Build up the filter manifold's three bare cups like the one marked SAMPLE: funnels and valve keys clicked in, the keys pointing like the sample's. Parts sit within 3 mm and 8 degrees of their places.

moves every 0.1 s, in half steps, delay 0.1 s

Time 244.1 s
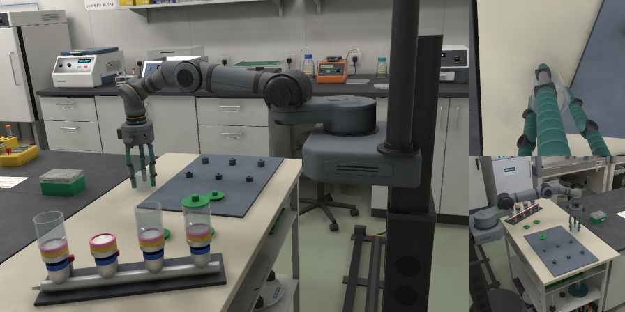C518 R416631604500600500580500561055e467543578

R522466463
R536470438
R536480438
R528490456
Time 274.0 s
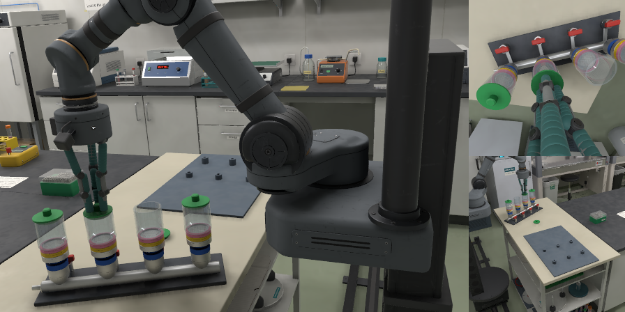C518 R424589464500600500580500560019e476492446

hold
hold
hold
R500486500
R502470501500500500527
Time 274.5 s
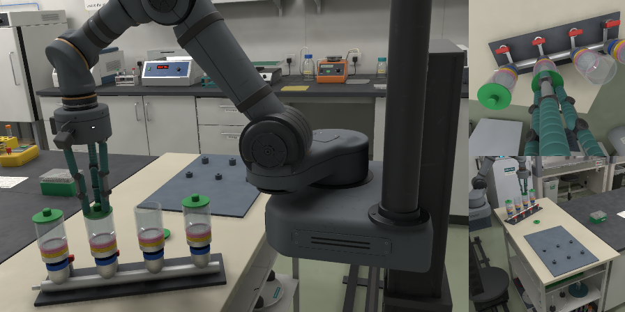C518 R424589464500600500580500560028e476492446

R503452505
R507446517
R511468542
R518504564
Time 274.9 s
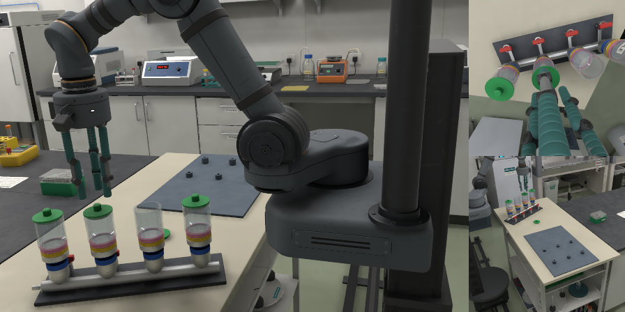C518 R425580466500600501580500560045e479489446

R524536582
R527556587
R527566587
R527568585
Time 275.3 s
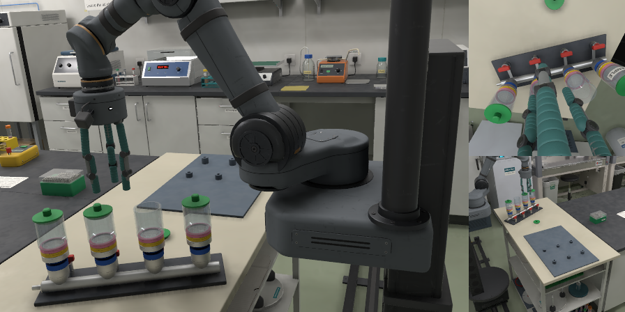C518 R430585482500600500580500560055e478490455

R525570583
R525572581
R525574581
R525576581
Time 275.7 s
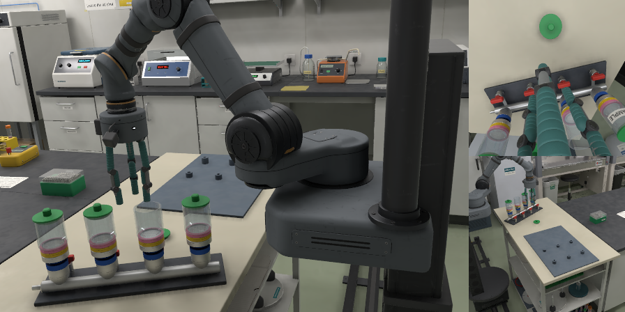C518 R436603502501600499580500560055e473497472

R523574574e490548557
R520572565e492550552
R514564544e489538546
R508558528e488530535
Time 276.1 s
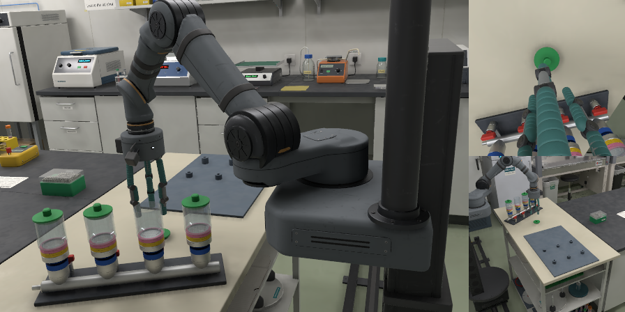C518 R441617515501600499580500560055e471505482

R501542514e492526515
R500524503e497516503
R501510498e497502503
hold
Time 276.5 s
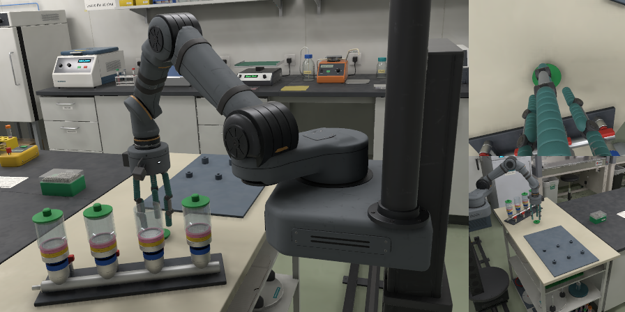C518 R442626519500600499580500560055e469511487

hold
hold
R499506502502500501475
R499514504
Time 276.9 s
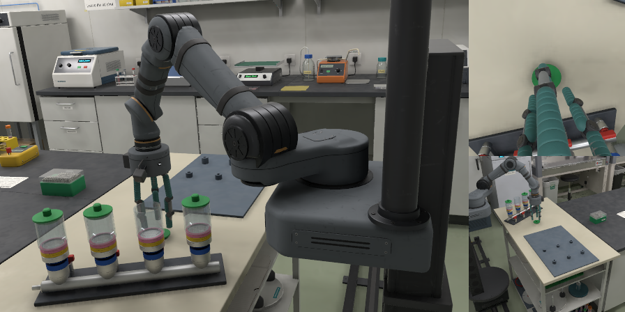C518 R442627519500600500580500560055e468510487

R500522503
R502524501
R500520500
R500510500
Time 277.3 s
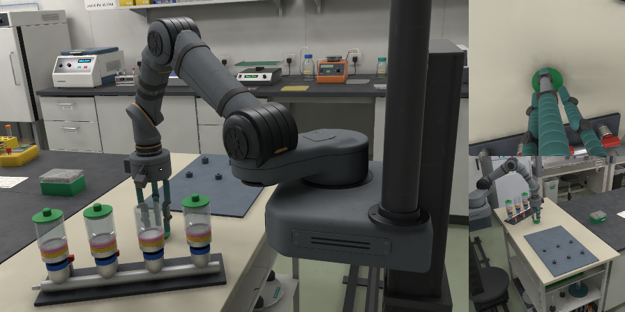C518 R442631519500600500580500560035e468513489

R500504500
hold
hold
R500500500500500500478
hold
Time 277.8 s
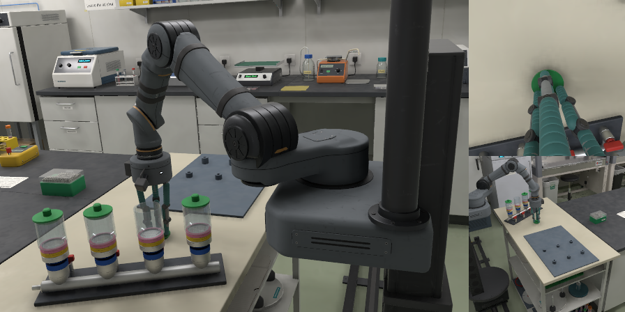C518 R442632520500600500580500560030e467514489

hold
hold
hold
hold
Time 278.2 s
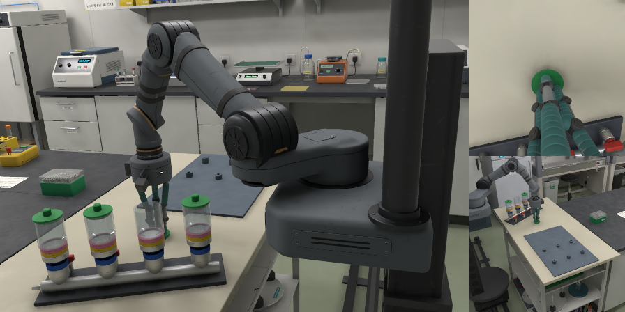C518 R442632520500600500580500560015e467514489

hold
hold
hold
hold
R500492500
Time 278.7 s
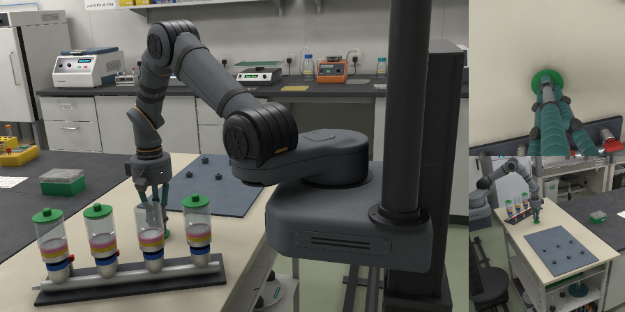C518 R442632519500600500580500560014e467514489

R500480497
R501462490
R503452481
R504462480498500499500
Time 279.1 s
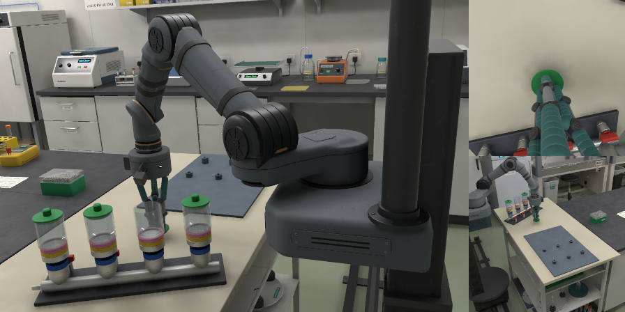C518 R442627518499600501580500560014e468511487

R502476486
R499490492
hold
hold
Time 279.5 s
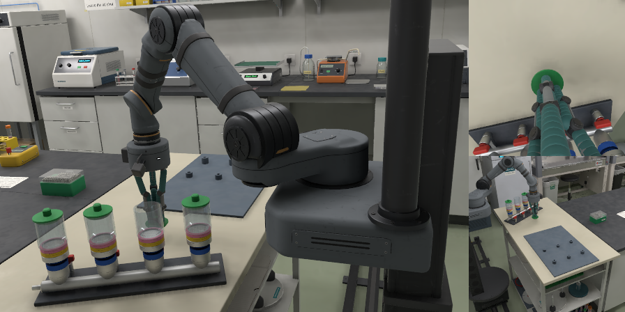C518 R443622515500600500580500560014e470506484

hold
R500486497
R502468489
R505446467
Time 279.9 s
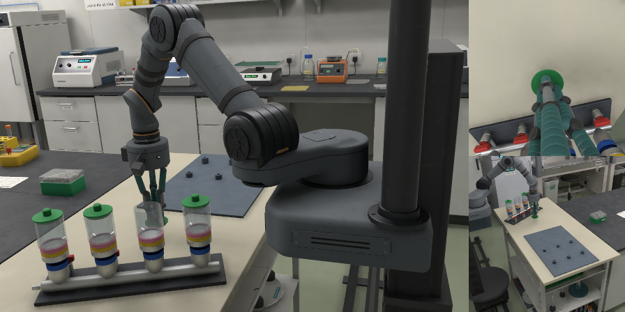C518 R443620515500600500580500560014e470506483

R508430448
R510418434
R509414429
R508414427
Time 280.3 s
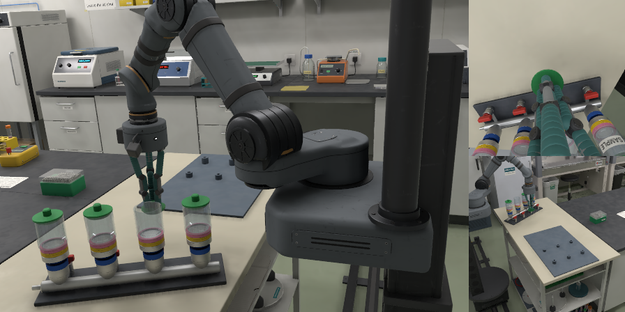C518 R444604503499600501580500560014e477496472

R508414427
R509414426
R511418424
R511424427
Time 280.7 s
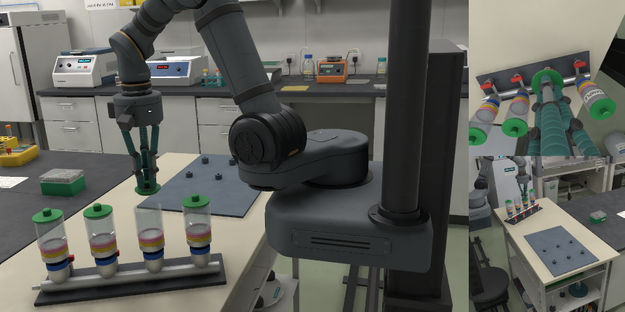C518 R446586488499600501580500560014e487486456

R508432430
R507450434
R506470439
R505504454
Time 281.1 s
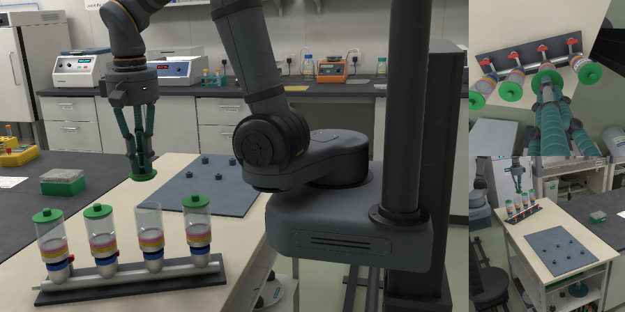C518 R447573473499600501580500560014e496482445

R504534469
R502546486
R501542496
R500530500
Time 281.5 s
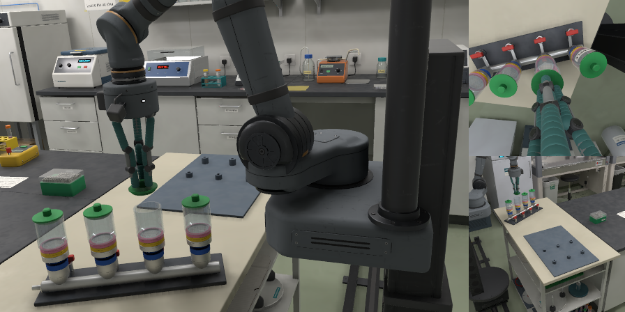C518 R448580467500600500580500560014e497482442

R500518500
hold
R500502500
hold
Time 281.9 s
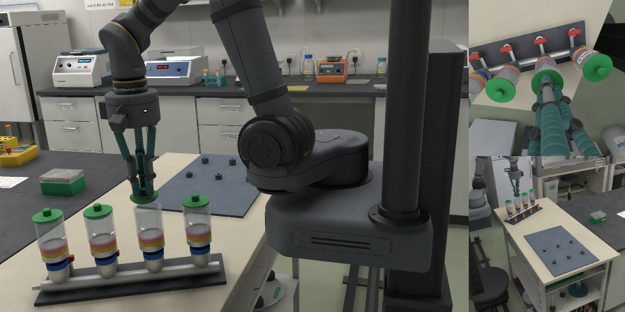C518 R448583467500600500580500560014e495483442

hold
R504504498
R507506495
R505508497
R503506500
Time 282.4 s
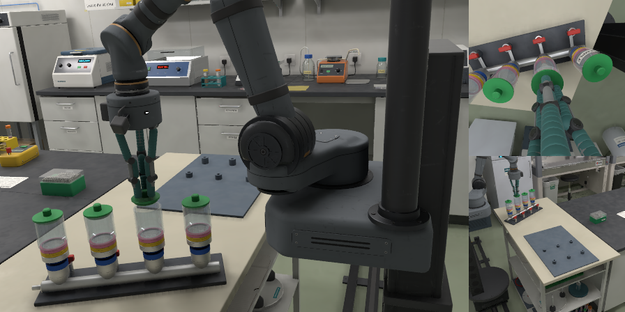C518 R449584467500600500580500560014e496483442

R500504500
hold
hold
hold
R500506500
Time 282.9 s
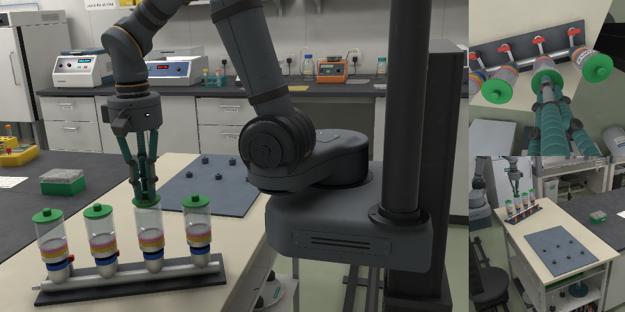C518 R449585467500600500580500560014e495483442

R500512500
R500514500e494510498
R500514500
R501512498
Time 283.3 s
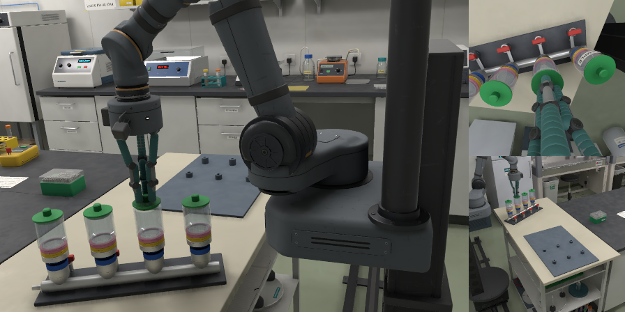C518 R449587467500600500580500560014e495484442

R500510500
hold
hold
hold
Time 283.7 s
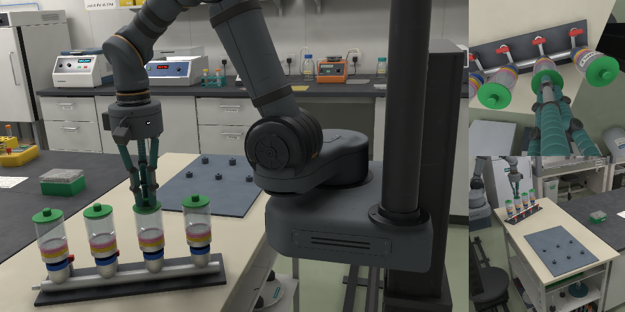C518 R449589467500600500580500560014e494484442

R502500501500500500514
hold
hold
hold
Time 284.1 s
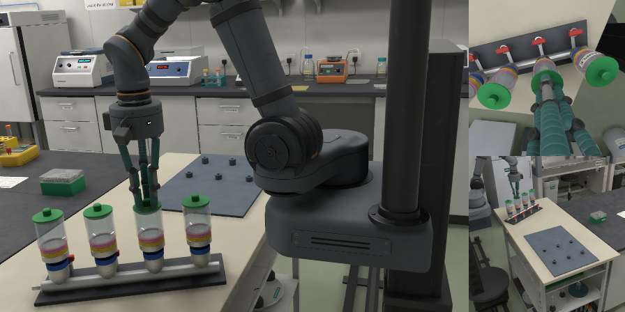C518 R449589467500600500580500560023e494484442

hold
R500486500
R499468502500500500540
R498448517500500500540
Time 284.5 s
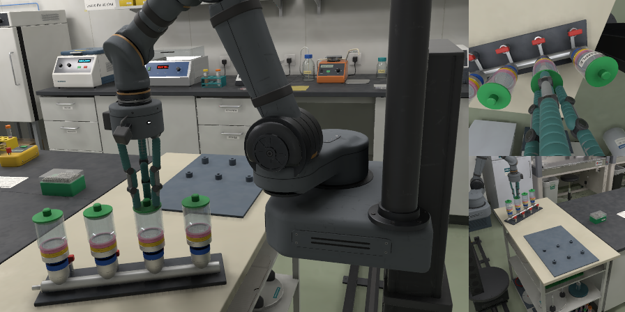C518 R449587467500600500580500560028e495484442

R497436534500500500540
R494444553498500499540
R490458563498500499540
R491476553498500499532
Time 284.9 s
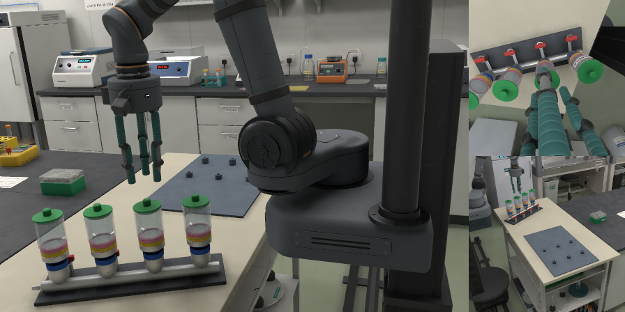C518 R449575473499600500580500560048e497482444

R497488534
R500496516
R499498504
hold
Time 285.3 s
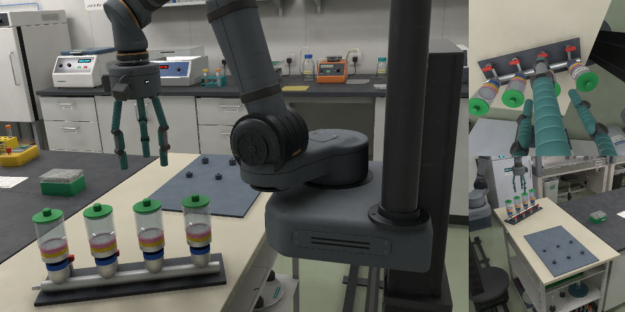C518 R448572482500600499580500560079e494483448

hold
hold
hold
hold
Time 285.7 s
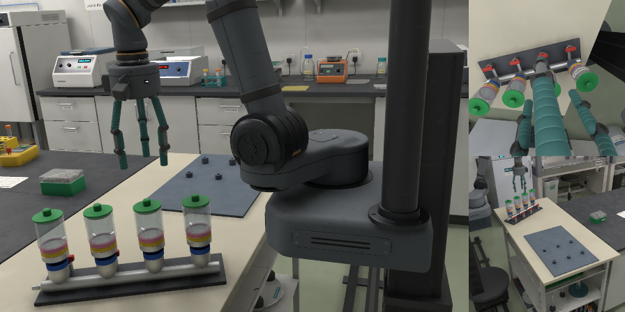C518 R448572482500600500580500560079e494483448

hold
hold
hold
hold
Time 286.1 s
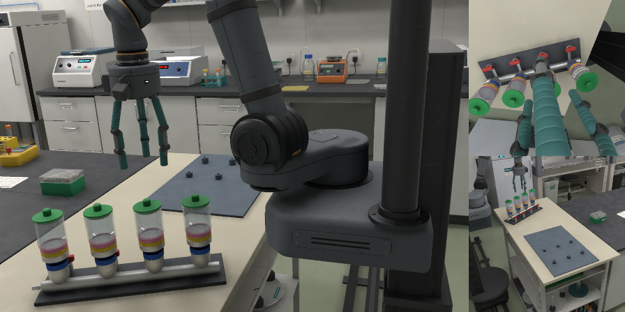C518 R448572482500600500580500560079e494483448

done
